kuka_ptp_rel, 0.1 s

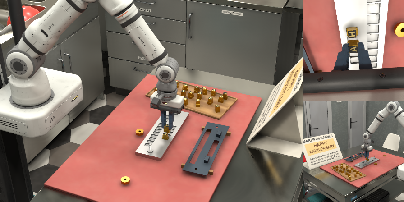R joints -11 38 107 -1 35 -80, 569 98 944, 0 -1 -100, -100 -4 0, 15. Torso joints 587. Base. Camera 1153 -1273 1982, -36 77 -53, 91 41 -2

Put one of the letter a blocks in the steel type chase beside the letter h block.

PTP_REL {A1 -0.08, A2 0.31, A3 -0.06, A4 -0.05, A5 -0.22, A6 0.12}
GRIP(10.5)
